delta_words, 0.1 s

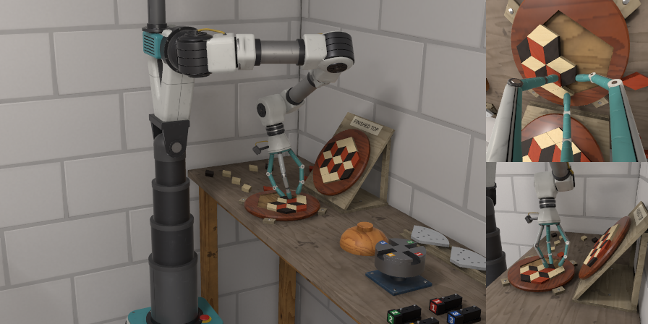R 155 759 2040, 23 96 -16, 10 14 98, 43, tips 0 -28 199, 24 14 200, -24 14 199. Base. Camera 1596, 0 30 95, 100 0 0

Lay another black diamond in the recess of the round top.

R right 1 near 4 tipaway 0 open 1t500500500i500500500m500500500 B500500500
